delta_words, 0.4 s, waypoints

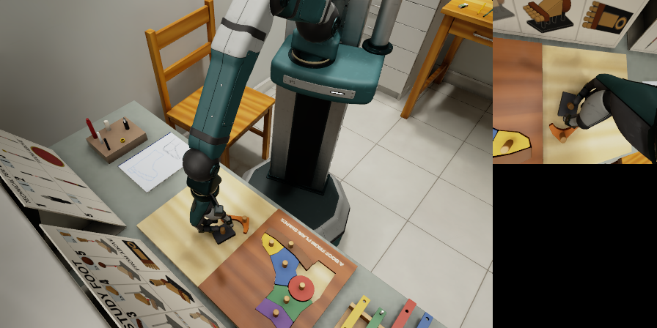R -59 768 459, 60 80 5, -79 60 -6, 7, tips 15 30 124, 18 60 108, 6 43 74. Base. Camera 814, 0 75 66, 100 0 0

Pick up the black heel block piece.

R down 10 tipaway 0 open 1t501500500i500500500m500500501 B500500500
